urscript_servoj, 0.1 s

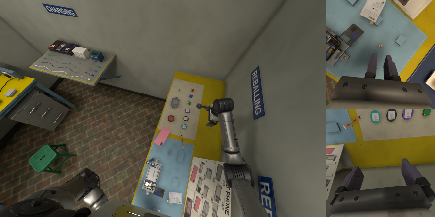R joints 28 16 -20 90 25 -110 109, 537 -223 1140, 1 1 -100, 100 3 1, 94. L joints 4 25 -125 102 -44 -64 -109, -91 21 943, 25 -52 -82, -90 -43 0, 19. Torso joints 670. Base. Camera 221 14 1798, 43 10 -90, 22 -98 0
servoj([0.4918, 0.2722, -0.3501, 1.5712, 0.4333, -1.9280, 1.9065]) # right
rq_move(0) # right
servoj([0.0667, 0.4291, -2.1781, 1.7727, -0.7688, -1.1167, -1.9111]) # left
rq_move(203) # left
set_torso([0.670])
set_base([0.000, 0.000, 0.0000])

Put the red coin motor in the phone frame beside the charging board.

servoj([0.0715, 0.3928, -2.1600, 1.7342, -0.7399, -1.0986, -1.9140]) # left
